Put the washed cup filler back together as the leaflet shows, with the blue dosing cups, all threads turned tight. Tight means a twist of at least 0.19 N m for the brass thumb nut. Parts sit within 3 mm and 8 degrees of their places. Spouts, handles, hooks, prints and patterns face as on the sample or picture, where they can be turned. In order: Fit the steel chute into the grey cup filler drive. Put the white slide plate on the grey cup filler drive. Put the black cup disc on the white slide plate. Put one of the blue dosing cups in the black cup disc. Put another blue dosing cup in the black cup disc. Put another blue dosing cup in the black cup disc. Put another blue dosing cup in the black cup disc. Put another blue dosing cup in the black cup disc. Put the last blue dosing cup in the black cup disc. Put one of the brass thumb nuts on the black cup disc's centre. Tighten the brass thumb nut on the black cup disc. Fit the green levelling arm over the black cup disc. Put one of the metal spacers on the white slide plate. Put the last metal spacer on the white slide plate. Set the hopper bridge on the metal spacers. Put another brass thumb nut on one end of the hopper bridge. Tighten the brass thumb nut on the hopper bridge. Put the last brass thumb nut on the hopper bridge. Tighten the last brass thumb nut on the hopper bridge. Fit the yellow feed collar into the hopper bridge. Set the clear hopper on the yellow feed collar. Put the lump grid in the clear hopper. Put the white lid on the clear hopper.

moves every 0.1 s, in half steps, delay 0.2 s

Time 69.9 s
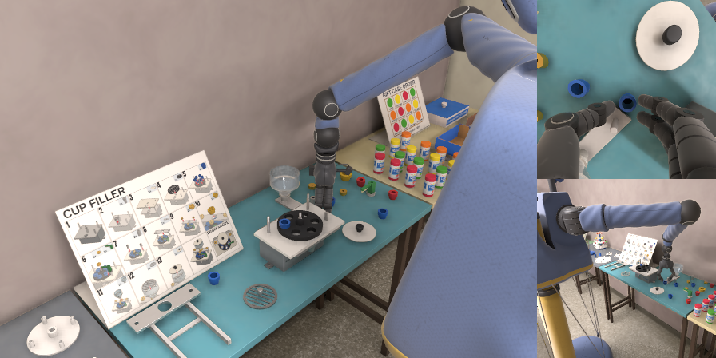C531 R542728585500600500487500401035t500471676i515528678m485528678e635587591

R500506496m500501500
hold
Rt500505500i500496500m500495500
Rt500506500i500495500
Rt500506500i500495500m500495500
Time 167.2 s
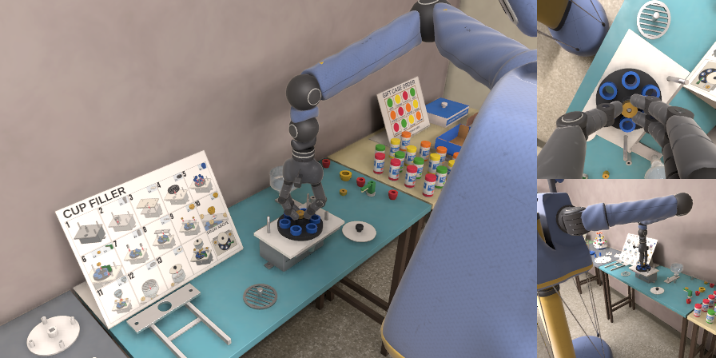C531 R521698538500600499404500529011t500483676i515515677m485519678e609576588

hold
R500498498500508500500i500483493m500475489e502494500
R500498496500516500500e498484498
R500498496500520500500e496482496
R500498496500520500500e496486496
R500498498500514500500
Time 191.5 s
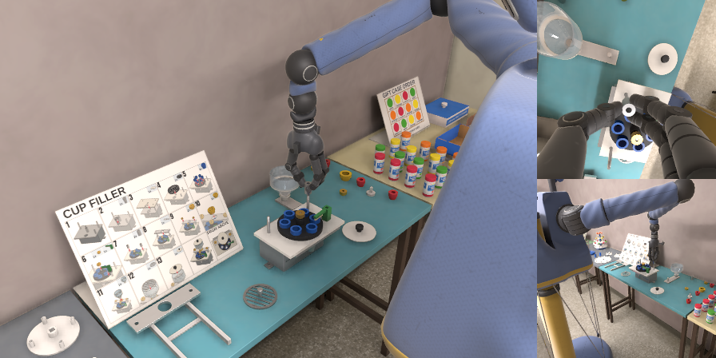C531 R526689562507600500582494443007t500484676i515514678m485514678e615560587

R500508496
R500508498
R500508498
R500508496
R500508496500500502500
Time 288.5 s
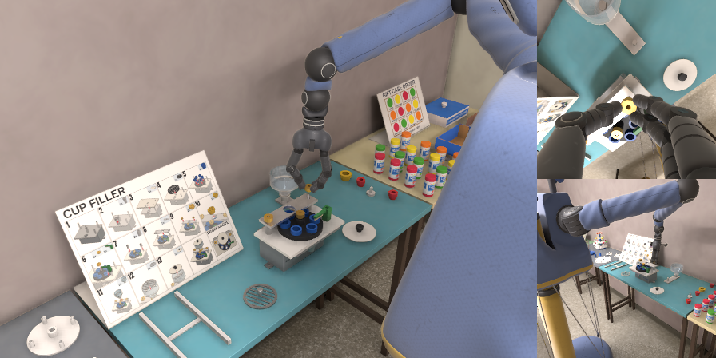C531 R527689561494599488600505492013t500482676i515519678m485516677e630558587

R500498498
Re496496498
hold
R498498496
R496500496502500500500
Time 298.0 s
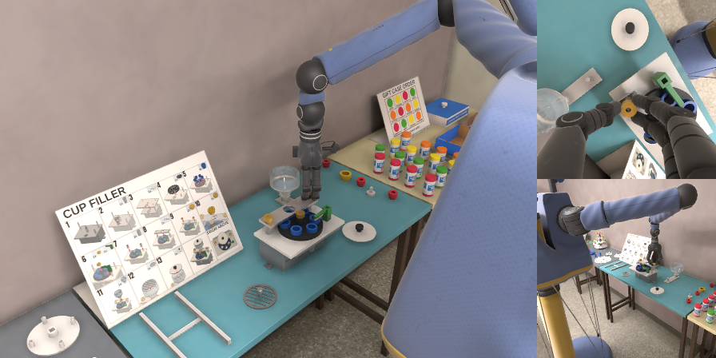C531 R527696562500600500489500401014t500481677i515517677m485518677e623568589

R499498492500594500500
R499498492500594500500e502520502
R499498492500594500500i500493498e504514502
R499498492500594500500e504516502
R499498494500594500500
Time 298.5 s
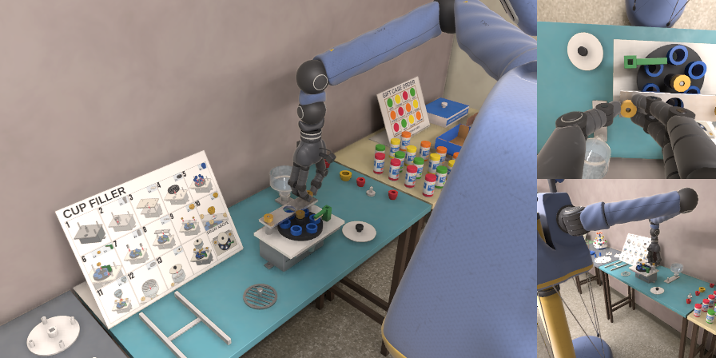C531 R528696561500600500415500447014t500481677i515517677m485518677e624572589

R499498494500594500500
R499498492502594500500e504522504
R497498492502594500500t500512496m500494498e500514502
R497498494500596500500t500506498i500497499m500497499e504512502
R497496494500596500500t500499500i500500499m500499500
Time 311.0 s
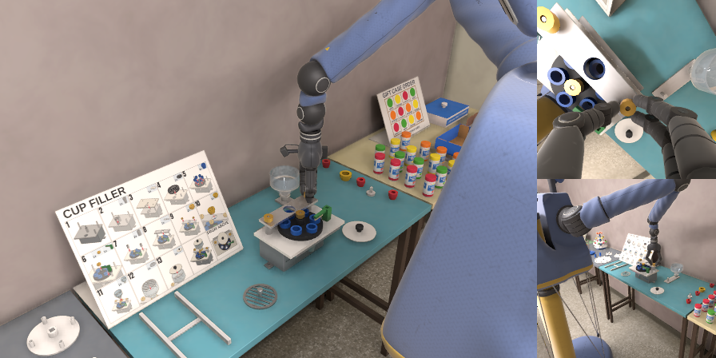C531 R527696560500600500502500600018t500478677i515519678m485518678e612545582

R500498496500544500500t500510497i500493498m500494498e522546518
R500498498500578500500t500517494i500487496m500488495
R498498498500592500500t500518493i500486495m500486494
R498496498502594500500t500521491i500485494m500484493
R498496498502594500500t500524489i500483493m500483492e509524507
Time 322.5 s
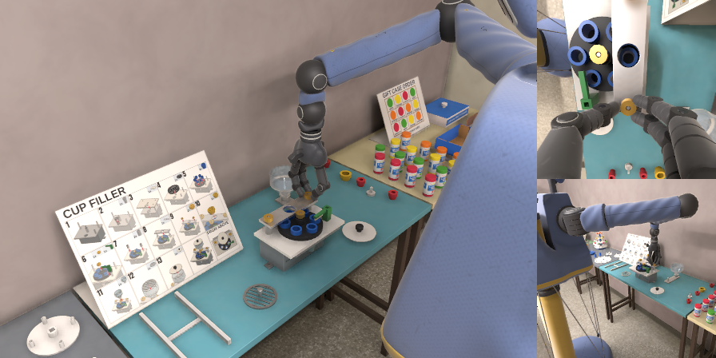C531 R528696561500600500435500576020t500477675i515520677m485519677e626577590

R500498498502494500500i500506501m500506501e498496500
R500498498500460500500t500498501i500502501e500492500
R500498498500424500500
R502498498500408500500m500499500e504490500
R500496498500406500500
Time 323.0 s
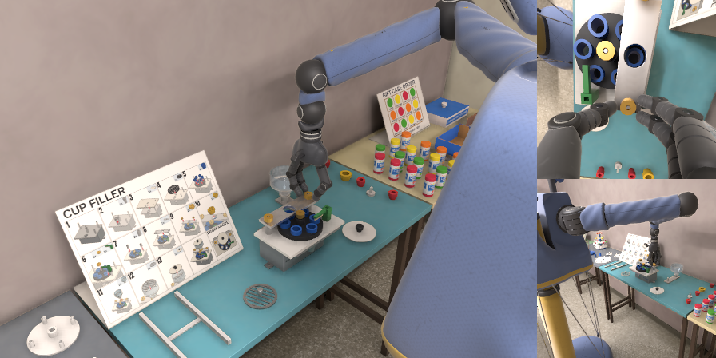C531 R528696561500600500416500554032t500473677i515527678m485527678e625576590

R500496500500406500500e498488498
R500496500500406500500
R500498500500406500500e498486498
R498498498500406500500
R498496498500404500500e498488498
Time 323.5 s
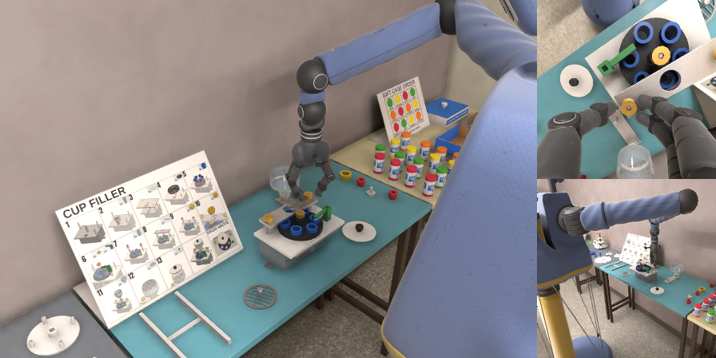C531 R528696561500600500405500468032t500472677i515526678m485527678e624571589

R500496498500406500500
R498496498500406500500e494484497
R498498498500406500500
R498496498500406500500
R500496498500406500500e496482496
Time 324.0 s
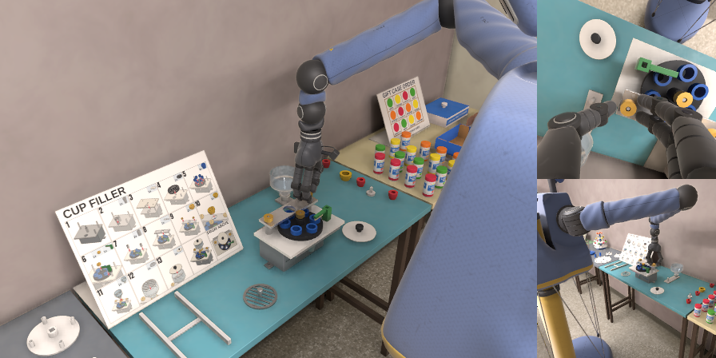C531 R527696562500600500467500406032t500472677i515526678m485527678e623567589

R498496498500406500500t500505500i500494500m500495500
R498496496500406500500
R497498494500404500500t500505500i500494500m500495500e487486495
R498498496500406500500t500505500i500494500m500494500
R500498496500414500500t500505500i500494500m500495500
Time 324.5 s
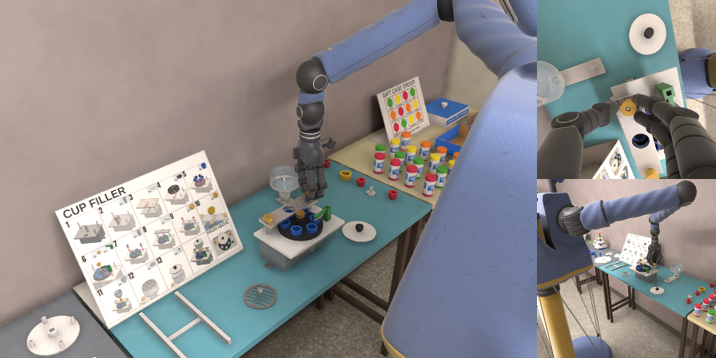C531 R527696562500600500554500416022t500477677i515521678m485522678e620562587

R500498496500450500500t500505500i500494500m500494500
Rt500506498i500495498m500496498
R502498498500498500500t500516493i500487494m500488495
Rt500526487i500480490m500481491
Rt500528486i500478490m500479491
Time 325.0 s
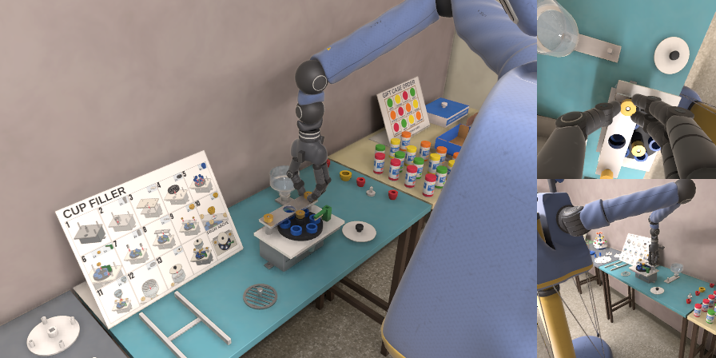C531 R527696561500600500583500444014t500480677i515517678m485518678e619560587

R502496498502510500500t500528486m500479491
R502496498502544500500e502506502
R502496498500580500500
R504496498500594500500e511522505
R504496498500598500500
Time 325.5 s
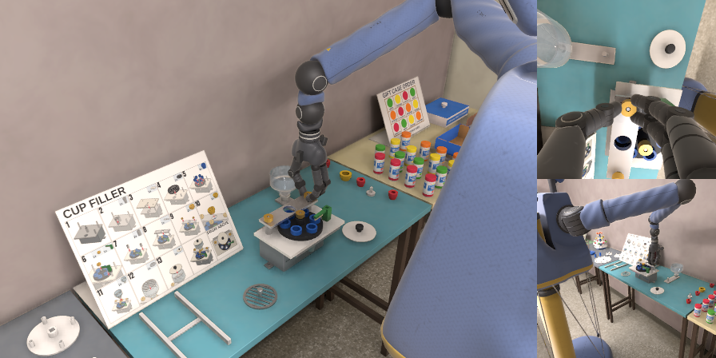C531 R527696562500600500561500421012t500482676i515516677m485517677e620561587

R504496498502598500500e511522505
R504496496502598500500
R502496496500596500500e506520503
R500496498500478500500
Ri500482492m500477490
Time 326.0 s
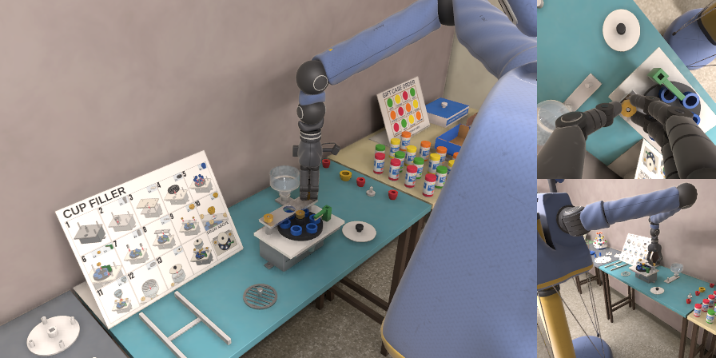C531 R528696562500600500475500403012t500482676i515514677m485518678e623566589

hold
Ri500479491m500479491
hold
R502496496500502500500
R502496496500508500500
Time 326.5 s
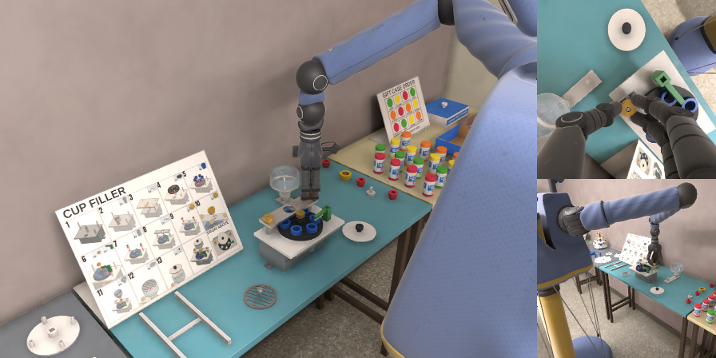C531 R527696562500600500501500400012t500482676i515516678m485517677e622565588

R502496496502512500500
R502496496502516500500
R502496496500516500500
R502496496500516500500
R502496496500518500500
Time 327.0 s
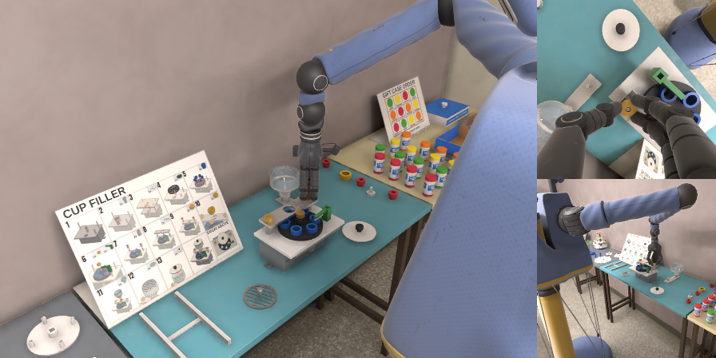C531 R527696562500600500488500401012t500482676i515515677m485517677e623566589

R502496496500518500500e502498500
R502496496500520500500
R500496496502520500500
R500496496500518500500i500481492m500477491
R500498498500500500500
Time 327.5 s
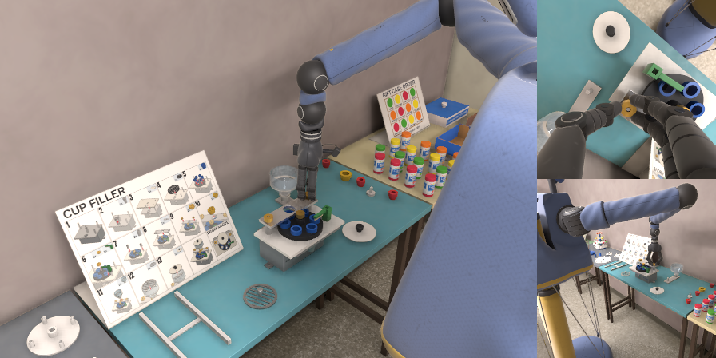C531 R528696562500600500472500404012t500482676i515514677m485518678e623566589

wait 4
Rt500526487i500482492m500478491
Rt500513495i500491497m500489496
Rt500499500i500500501m500500501
Rt500498500i500502500m500501500
R500498496t500497500i500503500m500502500
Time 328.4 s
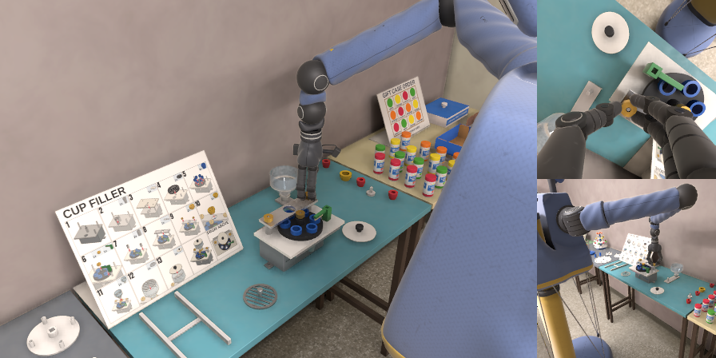C531 R528696562499600500473500404014t500481676i515515678m485519678e623567589

Rt500497499i500504499m500503499
Rt500495500i500509500m500506500
Rt500495500i500509500
Rt500497500m500503500
Rt500499500i500502500
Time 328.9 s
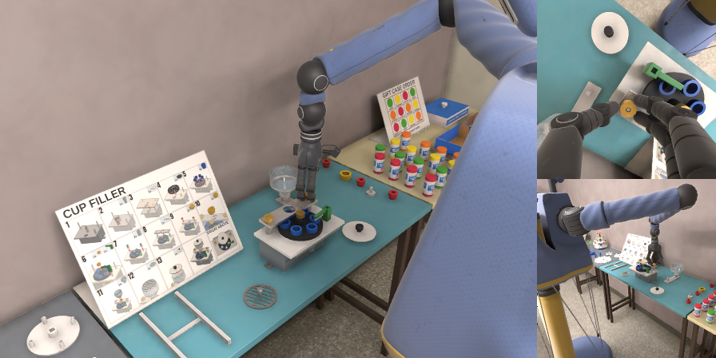C531 R528696562500600500473500404027t500475676i515523678m485525678e623567589

hold
Rm500499500
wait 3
R502478500t500493500i500506500m500507500
R505460510t500488500i500512500m500512500
R520460538500502500500
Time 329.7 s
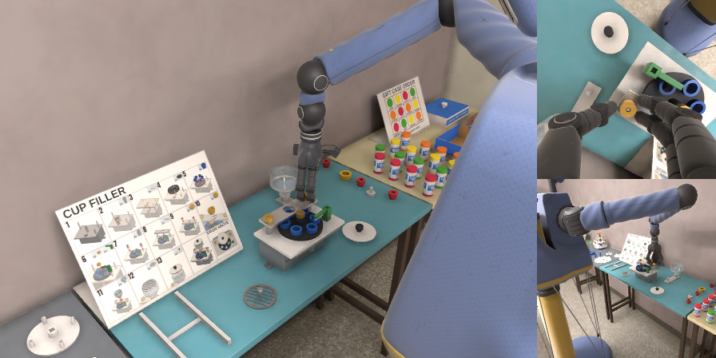C531 R528695562500600500472500404031t500472676i515526678m485526678e623566589

R536472569500504500500m500507500e556490500
R543482586500504500500e560494500
R544488592502504500500e558502500
R544492592502504500500e550504499
R544494590500506498500
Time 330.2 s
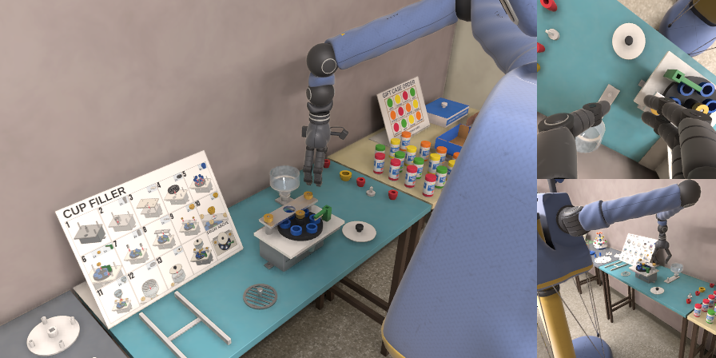C531 R537688581499600500470500405053t500462676i515537678m485537678e638563588

R544494590
R544496592502504500500
R546496592502504500500e536508498
R546496590502506500500e526502497
R546498592e518504498
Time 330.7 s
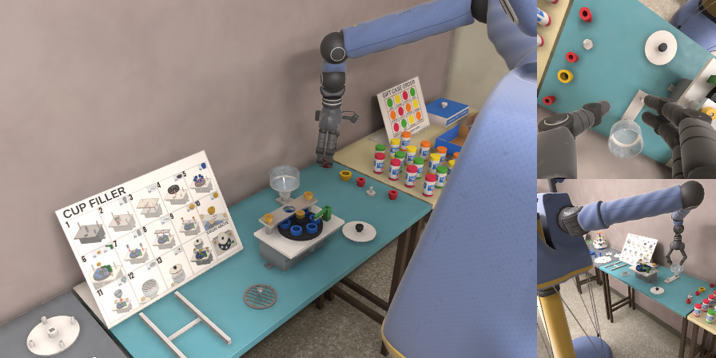C531 R549688607500600499466499406053t500462676i515537678m485537678e650565588

R544502590502504500500
R544510590502504500500
R543520586502504500500
R541536582504504498500e488522505
R538550576504506498500e483526506
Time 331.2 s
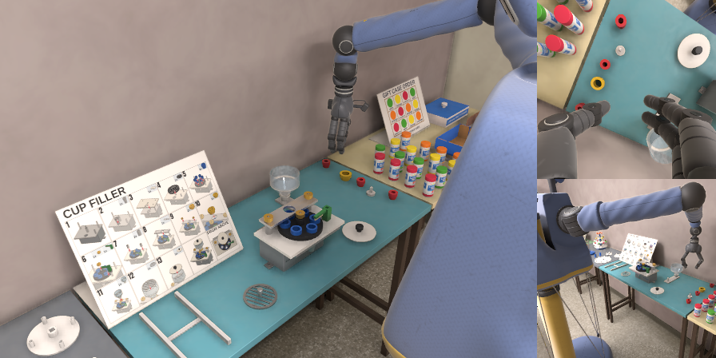C531 R561691633499600499462499407053t500462676i515537678m485537678e654567588

R529566561e477540509
R523578546502504500500e477546509
R517586530502504500500e471550509
R510584517502504502500
R502566504e488552505
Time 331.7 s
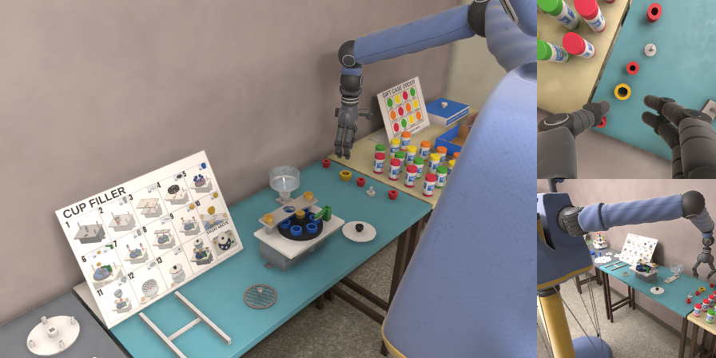C531 R569711649501600499458499409053t500462676i515537678m485537678e648577590

R500542498504502500500e492554503
R500518496
hold
hold
hold
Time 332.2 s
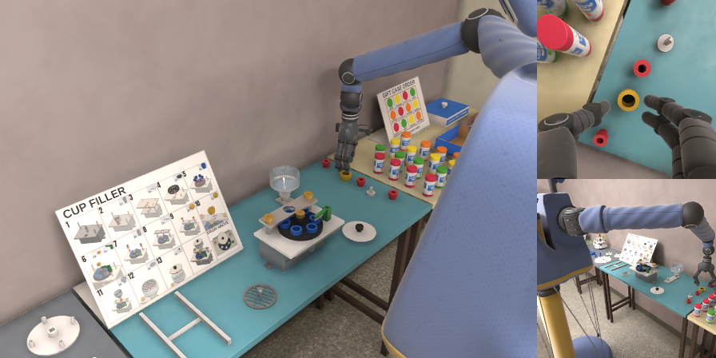C531 R570721651501600500457501410053t500462676i515537678m485537678e648585590

R498514496498500502500
R497530494t500504500i500497500m500496500
R497536494t500502500i500498500m500498500
R500530496t500505499i500495499m500495499
R500522498t500499500i500499500m500501500
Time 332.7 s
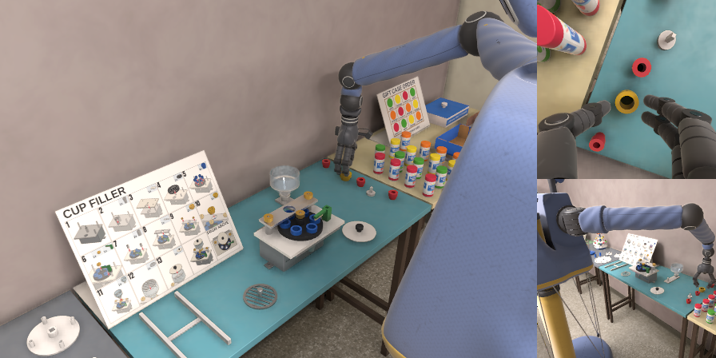C531 R569727650500600499457499410049t500464676i515536678m485535678e646589590

R500516496m500501500
R500506496t500498501
hold
Rt500503500i500496500m500496500
Rt500505500m500495500
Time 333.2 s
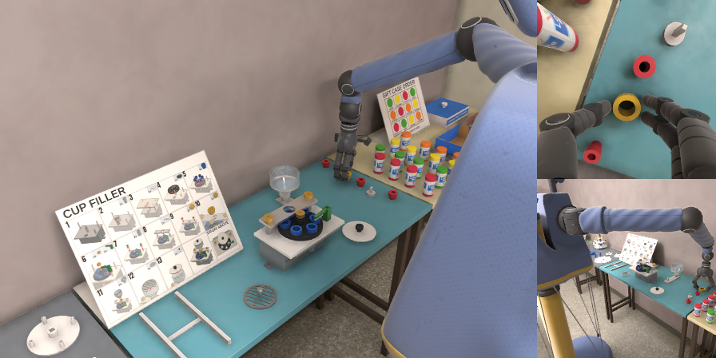C531 R569732650499600500457499410049t500463677i515535678m485535678e645591590

Rt500505500i500496500
Rt500505500i500496500m500495500
Rt500505500i500496500m500495500
Rt500505500i500496500m500495500
Rt500499500i500501500m500495500
Rt500504498i500497499m500498499
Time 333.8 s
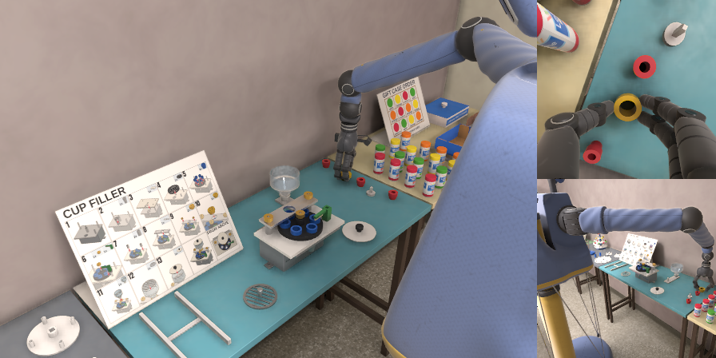C531 R569732650499600500457499410036t500470677i515530678m485528678e645591590

Rt500511497i500492498m500493498
Rt500517495i500488497m500490497
Rt500513497i500491498m500492498
Rt500512496i500490497m500491497
Rm500490497
